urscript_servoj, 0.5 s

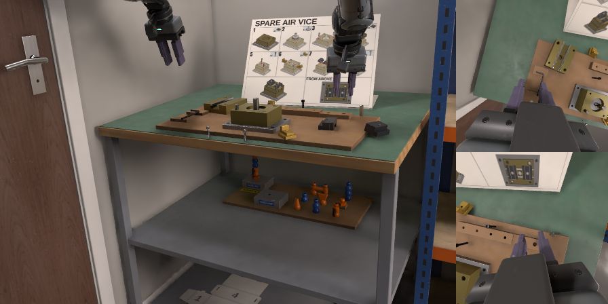R joints -11 10 -13 84 -14 -45 6, 404 -182 85, 39 17 -91, 38 -92 0, 27. L joints -42 7 -2 120 2 -56 11, 258 270 181, 36 4 -93, 11 -99 0, 32. Torso joints 714. Base. Camera -798 -549 341, 80 50 -32, 51 -86 -6
servoj([-0.1967, 0.1772, -0.2201, 1.4706, -0.2523, -0.7810, 0.1087]) # right
rq_move(183) # right
servoj([-0.7347, 0.1204, -0.0289, 2.0866, 0.0299, -0.9798, 0.1973]) # left
rq_move(169) # left
set_torso([0.714])
set_base([0.000, 0.000, 0.0000])

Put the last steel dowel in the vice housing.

servoj([-0.1779, 0.1299, -0.1794, 1.4217, -0.0236, -0.7727, 0.1930]) # right
set_base([0.000, 0.000, -0.0003])
